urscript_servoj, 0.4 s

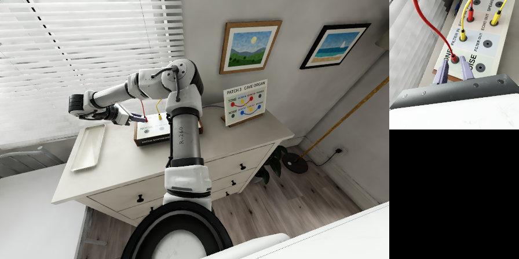R joints 19 116 -105 101 -98 105 -45, 765 112 91, 36 -63 -69, -87 -50 1, 28. Torso joints 675. Base. Head -15 47. Camera 247 -20 506, 66 -17 -73, -25 -97 0
servoj([0.3261, 2.0249, -1.8379, 1.7546, -1.7094, 1.8406, -0.7837])
rq_move(190)
set_torso([0.675])
set_base([0.000, 0.000, 0.0000])
set_head([-0.2564, 0.8141])

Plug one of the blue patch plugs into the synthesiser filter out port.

servoj([0.4955, 2.0426, -1.6441, 1.9724, -1.7075, 1.8094, -0.6342])
set_base([0.000, 0.000, -0.0001])
set_head([-0.2547, 0.8142])
